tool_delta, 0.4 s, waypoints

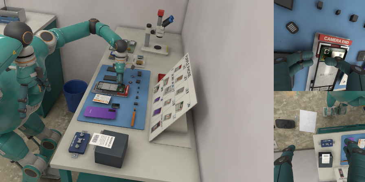R -303 507 578, 0 100 0, 15 0 99, 126, tips 0 -75 146, 12 74 147, -12 74 147. L -34 761 1039, 2 97 -22, 4 -22 -97, 25, tips 0 20 123, 12 -22 131, -12 -22 130. Base. Camera 782, 5 60 79, 100 -9 0

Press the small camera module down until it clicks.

R498501500500500500500 L499498487502498499507t500507512i500500500m500500501
